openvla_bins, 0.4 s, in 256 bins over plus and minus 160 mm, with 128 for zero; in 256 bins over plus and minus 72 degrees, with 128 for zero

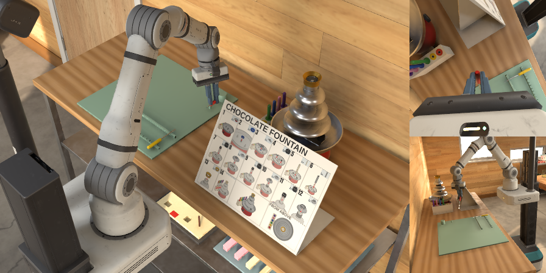R 28 -121 1880, 10 84 53, -94 25 -23, 11. Base. Camera 1384, -3 -73 -68

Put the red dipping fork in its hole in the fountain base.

214 118 103 73 133 97 0 128 128 128
